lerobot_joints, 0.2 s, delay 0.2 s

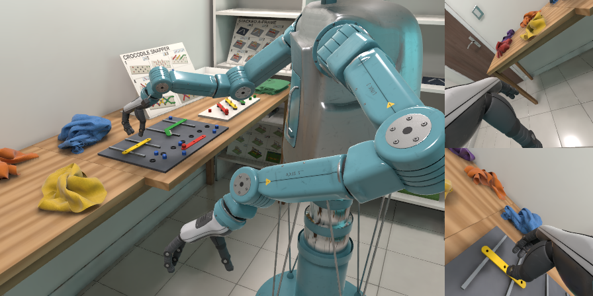R joints 51 13 -35 71 3 -78 51, 648 -202 76, 3 -1 -100, 92 -39 3, 27, tips 15 26 125, 24 68 126, 7 68 125. L joints -41 75 8 124 23 -38 56, 348 400 27, 0 0 -100, -100 0 0, 96, tips 15 12 123, 21 -106 124, 4 -106 125. Torso joints 309. Base. Camera 260 1015 569, 6 -91 -41, -100 -7 0
{"right_j1.pos": 51.2, "right_j2.pos": 12.7, "right_j3.pos": -35.5, "right_j4.pos": 70.8, "right_j5.pos": 3.0, "right_j6.pos": -77.7, "right_j7.pos": 51.2, "right_grip.pos": 28, "right_thumb_x.pos": 15.0, "right_thumb_y.pos": 25.9, "right_thumb_z.pos": 124.9, "right_index_x.pos": 24.1, "right_index_y.pos": 67.9, "right_index_z.pos": 125.5, "right_middle_x.pos": 6.6, "right_middle_y.pos": 68.0, "right_middle_z.pos": 125.5, "left_j1.pos": -40.5, "left_j2.pos": 74.7, "left_j3.pos": 8.4, "left_j4.pos": 124.1, "left_j5.pos": 22.6, "left_j6.pos": -37.8, "left_j7.pos": 56.1, "left_grip.pos": 100, "left_thumb_x.pos": 15.2, "left_thumb_y.pos": 12.0, "left_thumb_z.pos": 123.1, "left_index_x.pos": 21.2, "left_index_y.pos": -105.6, "left_index_z.pos": 124.2, "left_middle_x.pos": 4.1, "left_middle_y.pos": -106.2, "left_middle_z.pos": 125.3, "t1.pos": 309.0, "forward.pos": 0.0, "left.pos": 0.0, "turn_left.pos": 0.0}

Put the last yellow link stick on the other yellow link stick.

{"right_j1.pos": 53.0, "right_j2.pos": 8.4, "right_j3.pos": -36.7, "right_j4.pos": 62.6, "right_j5.pos": -0.3, "right_j6.pos": -73.7, "right_j7.pos": 54.4, "right_grip.pos": 29, "right_thumb_x.pos": 15.1, "right_thumb_y.pos": 25.9, "right_thumb_z.pos": 124.9, "right_index_x.pos": 24.1, "right_index_y.pos": 67.9, "right_index_z.pos": 125.5, "right_middle_x.pos": 6.6, "right_middle_y.pos": 67.5, "right_middle_z.pos": 125.4, "left_j1.pos": -40.6, "left_j2.pos": 74.7, "left_j3.pos": 8.5, "left_j4.pos": 124.1, "left_j5.pos": 22.6, "left_j6.pos": -37.7, "left_j7.pos": 56.1, "left_grip.pos": 100, "left_thumb_x.pos": 15.2, "left_thumb_y.pos": 11.9, "left_thumb_z.pos": 123.1, "left_index_x.pos": 21.2, "left_index_y.pos": -105.6, "left_index_z.pos": 124.3, "left_middle_x.pos": 4.1, "left_middle_y.pos": -106.1, "left_middle_z.pos": 125.3, "t1.pos": 309.0, "forward.pos": 0.1, "left.pos": -0.2, "turn_left.pos": 0.0}
